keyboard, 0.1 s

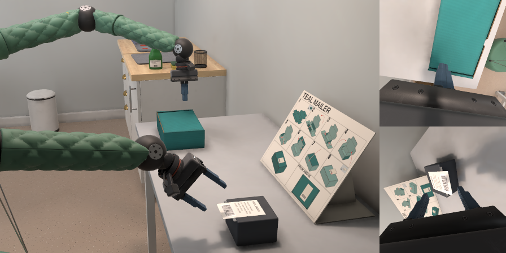R 56 577 1006, 76 64 13, -63 77 -11, 71. L -22 558 1800, 4 98 -21, -98 0 -18, 0. Base. Camera 700, 0 36 93, 100 0 0

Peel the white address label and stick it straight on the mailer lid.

R> d7 f6 w1
